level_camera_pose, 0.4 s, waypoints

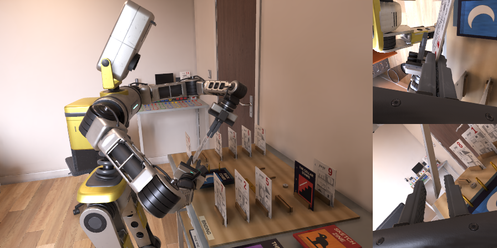R 10 455 1038, 23 -19 95, 84 53 -10, 26. L 80 350 1060, -54 84 -6, 84 53 -9, 1. Base. Camera 604, -1 27 96, 100 5 0
R503614509523481595584553490026 L520587515446584494584553491001 B500500500

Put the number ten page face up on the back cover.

R503614509523481595584553490000 L520587515446584494584553491000
